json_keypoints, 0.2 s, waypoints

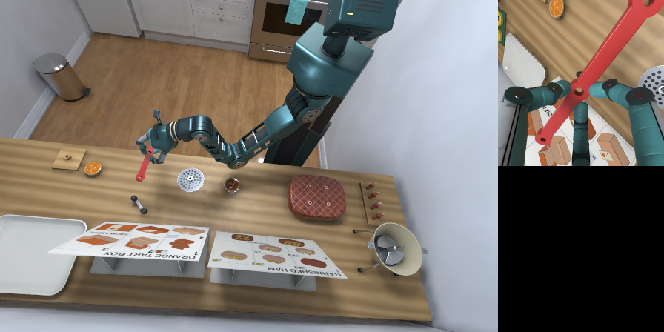R 481 -361 255, 39 -41 -82, -41 73 -55, 23, tips 0 -23 152, 17 10 150, -15 8 151. Base. Camera 663 97 980, -44 -18 -88, -56 82 11
{"arm": {"points": [434.0, -311.5, 354.4, 489.4, -376.2, 267.2, 472.0, -345.1, 243.5], "thumb": [0.0, -22.7, 152.3], "index": [16.9, 9.8, 150.5], "middle": [-14.6, 8.4, 151.0]}, "base": [0.0, 0.0, 0.000]}

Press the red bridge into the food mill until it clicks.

{"arm": {"points": [471.0, -268.3, 372.7, 526.6, -323.7, 280.9, 514.2, -303.8, 265.6], "thumb": [0.0, -7.9, 145.4], "index": [11.8, -1.3, 146.4], "middle": [-10.4, -0.7, 148.0]}}
